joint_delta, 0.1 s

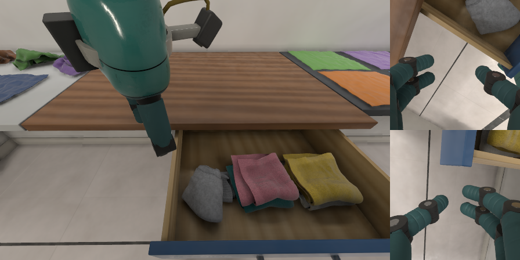R joints -44 49 30 126 75 -62 -18, 186 -465 803, 37 20 -90, 90 17 41, 15, tips 0 -17 146, 12 17 147, -12 14 147. L joints 92 41 -85 127 -106 86 -46, 332 60 898, 17 8 -98, -87 -46 -19, 48, tips 0 33 145, 12 -32 146, -12 -32 146. Torso joints 480. Base. Head 0 45. Camera 189 0 1037, 71 0 -71, 0 -100 0

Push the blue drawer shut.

R469422470530442559487492t500505500i500495500m500497500 L494544505532509501506501t500500500m500500500 B500500500
